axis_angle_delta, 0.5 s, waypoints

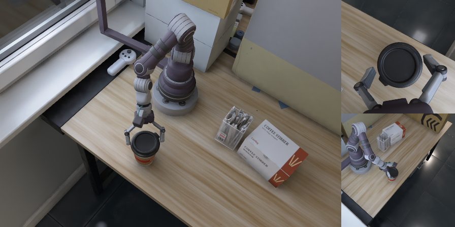R 270 67 124, 36 35 -87, 69 -72 -1, 89. Camera 621 313 965, -48 -25 -84, -58 81 9

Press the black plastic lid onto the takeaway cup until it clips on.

position: -0.1 0.0 1.2; gripper: 9.2
